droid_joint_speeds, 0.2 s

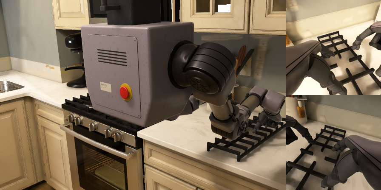R joints 39 -15 59 7 -59 12, 695 -45 83, -1 44 -90, 100 1 0, 85, tips 15 -3 125, 25 97 126, 5 97 125, -11 40 66, -27 37 59. L joints 39 -14 61 7 -60 13, 694 58 84, 0 -44 -90, -100 -1 0, 93, tips 16 9 124, 25 -97 127, 5 -103 125, -11 -40 66, -27 -37 60. Torso joints 582. Base. Camera -596 -664 651, 65 70 -28, 72 -69 -5

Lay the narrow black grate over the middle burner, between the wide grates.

[0.07, 0.00, -0.41, 0.05, 0.32, -0.06, 0.13, 0.000, 0.000, 0.000, 0.000, 0.000, 0.000, 0.000, 0.000, 0.000, 0.000, 0.000, 0.000, 0.000, 0.000, 0.000, 0.01, 0.07, -0.28, 0.10, 0.27, -0.06, 0.09, -0.004, -0.012, 0.002, 0.000, 0.000, 0.000, 0.000, 0.016, 0.000, 0.000, 0.000, 0.000, 0.000, 0.000, 0.000, 0.000, 0.000, 0.000, 0.00]
